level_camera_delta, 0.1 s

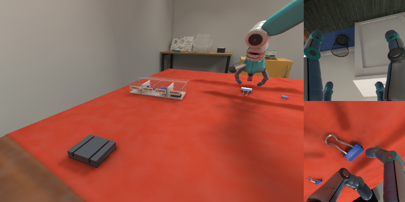R 426 166 631, 28 88 38, 52 -47 71, 64, tips 0 23 83, 35 0 123, 0 100 105, -35 0 123. L -480 48 3, -28 93 24, 4 26 -97, 126, tips 0 73 123, 73 0 123, 0 -73 123, -73 0 123. Base. Head -43 22. Camera 952, 0 37 93, 100 0 0

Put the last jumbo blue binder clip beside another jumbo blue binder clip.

R499505503500498501501t500500501i501500500m500500501r500500500 L500500500m500500500 B500500500
